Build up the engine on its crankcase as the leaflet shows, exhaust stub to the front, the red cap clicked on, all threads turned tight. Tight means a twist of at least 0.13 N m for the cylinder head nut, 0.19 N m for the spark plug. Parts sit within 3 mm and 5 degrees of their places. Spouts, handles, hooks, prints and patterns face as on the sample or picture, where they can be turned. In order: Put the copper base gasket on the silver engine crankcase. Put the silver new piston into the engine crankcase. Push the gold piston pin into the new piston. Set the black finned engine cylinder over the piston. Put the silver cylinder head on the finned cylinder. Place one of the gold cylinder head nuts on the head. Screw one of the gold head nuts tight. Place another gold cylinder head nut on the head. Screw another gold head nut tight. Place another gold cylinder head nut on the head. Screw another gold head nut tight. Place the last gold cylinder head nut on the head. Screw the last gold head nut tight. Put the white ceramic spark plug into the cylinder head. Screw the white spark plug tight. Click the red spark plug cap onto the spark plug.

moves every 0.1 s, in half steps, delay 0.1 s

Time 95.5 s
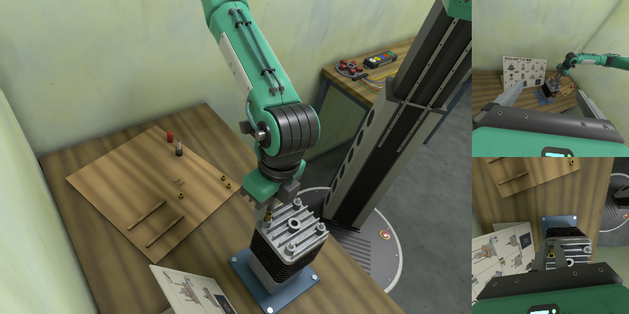C547 R525631341500600500573500568017e497555427 L631558299406534509499471596110e744583349

R527500469
R530500473
R522498491
R511498515e495492502
R494496534e488486519
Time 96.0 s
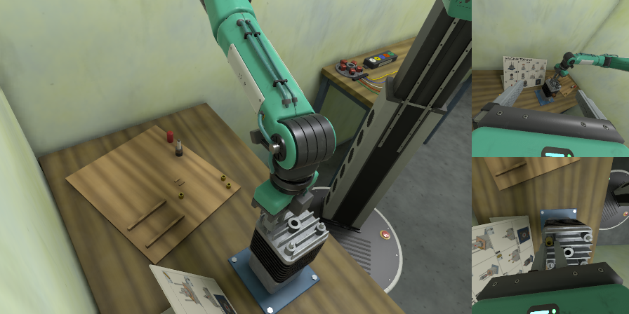C547 R531632337500600500573500568017e498557423 L631558298406534509499471596110e744583349

R477496538e486484525
R472498534
R481498516
R495498490
R509498469
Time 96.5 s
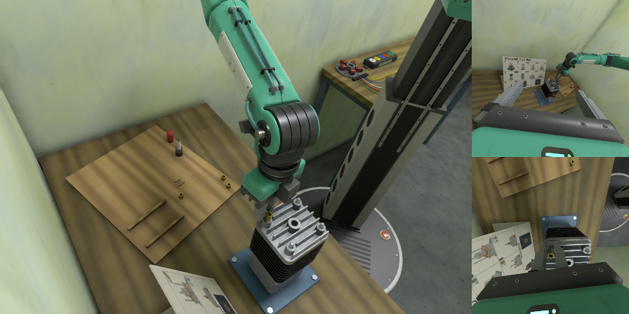C547 R525632342500600499573501568017e496554427 L631557299406534509499471596110e744583349

R525500467
R531498473
R522498493
R511498517
R492498533500500500500
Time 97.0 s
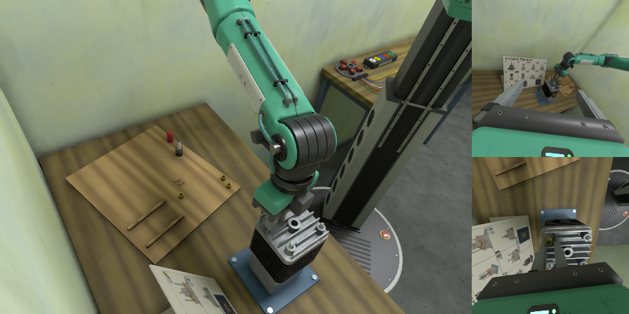C547 R531632337500600500573500568017e499557422 L631558298406534509499471596110e744583349

R477498538
R472498534
R479498516
R495498490
R511498470
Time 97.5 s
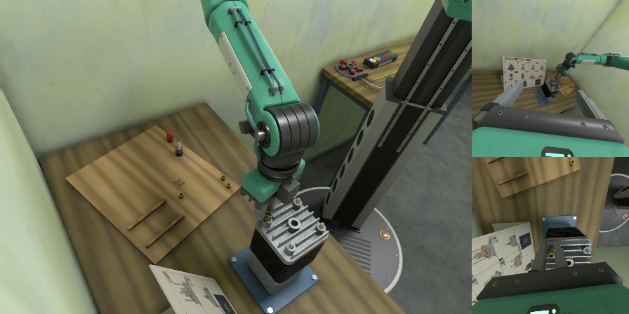C547 R525632341500600500573500568017e496555426 L631557299406534509499471596110e744583349

R525500467
R529498475
R521496495
R511498517
R492498531
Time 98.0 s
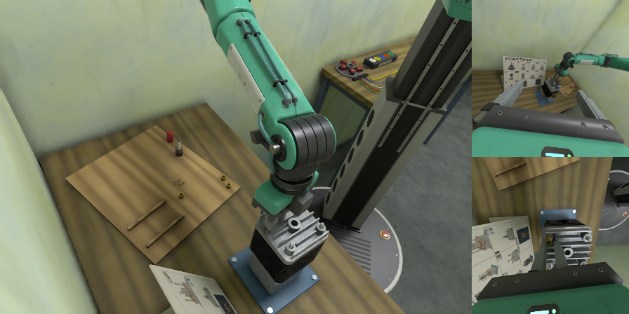C547 R531632337500600500573500568017e498557423 L631558298406534509499471596110e744583349

R477498538
R473498532
R479498516
R495498492
R511498472
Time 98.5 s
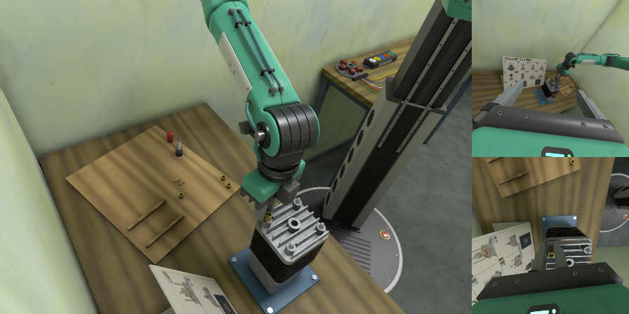C547 R525632341500600500573500568017e497555427 L631557299406534509499471596110e744583349

R527500469
R530500473
R522498491
R511498515
R492498533
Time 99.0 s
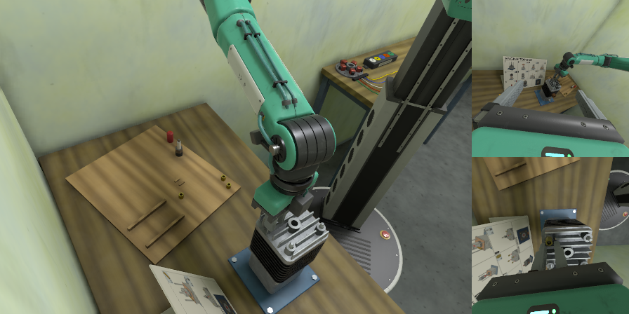C547 R531632337500600501573500568017e499558422 L631558298406534509499471596110e744583349

R479498539
R475498531
R482500514
R495500492
R511498472
